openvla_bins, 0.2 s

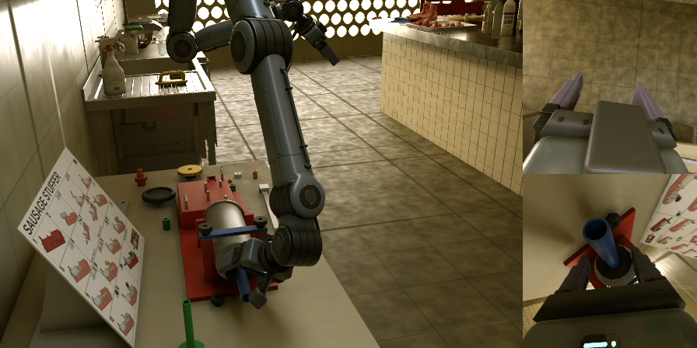R -37 197 1067, -47 37 81, -86 -39 -32, 74. L 228 -391 1774, 64 62 44, 17 45 -88, 94. Base. Camera 643, -4 -93 -37

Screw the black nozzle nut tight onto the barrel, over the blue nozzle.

126 127 128 119 125 117 201 128 128 128 128 128 128 255 128 128 128
